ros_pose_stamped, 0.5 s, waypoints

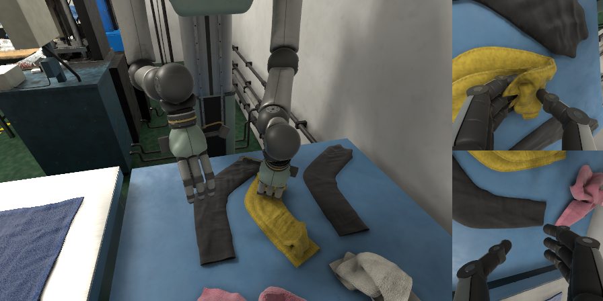R 524 -126 982, 37 6 -93, 92 14 37, 50, tips 0 -35 145, 23 32 146, 0 33 147, -23 33 146. L 459 92 870, -33 13 -93, -78 51 35, 25, tips 0 23 145, 23 -20 147, 0 -20 147, -23 -20 147. Base. Camera 898 -130 1378, -77 15 -62, 21 98 -2
right_pose: {position: {x: 0.5241, y: -0.1264, z: 0.9818}, orientation: {x: 0.638, y: 0.746, z: 0.145, w: 0.122}}
right_gripper: {position: 0.0496}
right_thumb: {thumb_x: 0.0000, thumb_y: -0.0345, thumb_z: 0.1453}
right_index: {index_x: 0.0230, index_y: 0.0323, index_z: 0.1463}
right_middle: {middle_x: 0.0000, middle_y: 0.0328, middle_z: 0.1466}
right_ring: {ring_x: -0.0230, ring_y: 0.0333, ring_z: 0.1464}
left_pose: {position: {x: 0.4591, y: 0.0919, z: 0.8700}, orientation: {x: 0.472, y: -0.862, z: -0.141, w: 0.115}}
left_gripper: {position: 0.0251}
left_thumb: {thumb_x: 0.0000, thumb_y: 0.0227, thumb_z: 0.1452}
left_index: {index_x: 0.0230, index_y: -0.0203, index_z: 0.1469}
left_middle: {middle_x: 0.0000, middle_y: -0.0201, middle_z: 0.1469}
left_ring: {ring_x: -0.0230, ring_y: -0.0198, ring_z: 0.1469}
base: {forward: 0.0000, left: 0.0000, turn_left: 0.000}

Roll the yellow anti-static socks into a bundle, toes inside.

right_pose: {position: {x: 0.5248, y: -0.1267, z: 0.9815}, orientation: {x: 0.638, y: 0.746, z: 0.145, w: 0.122}}
right_gripper: {position: 0.0500}
right_thumb: {thumb_x: 0.0000, thumb_y: -0.0350, thumb_z: 0.1450}
right_index: {index_x: 0.0230, index_y: 0.0330, index_z: 0.1462}
right_middle: {middle_x: 0.0000, middle_y: 0.0330, middle_z: 0.1464}
right_ring: {ring_x: -0.0230, ring_y: 0.0334, ring_z: 0.1463}
left_pose: {position: {x: 0.4765, y: 0.0806, z: 0.8693}, orientation: {x: 0.481, y: -0.876, z: -0.027, w: 0.022}}
left_gripper: {position: 0.0436}
left_thumb: {thumb_x: 0.0000, thumb_y: 0.0320, thumb_z: 0.1446}
left_index: {index_x: 0.0230, index_y: -0.0291, index_z: 0.1461}
left_middle: {middle_x: 0.0000, middle_y: -0.0287, middle_z: 0.1463}
left_ring: {ring_x: -0.0230, ring_y: -0.0301, ring_z: 0.1464}
base: {forward: 0.0002, left: 0.0000, turn_left: 0.000}
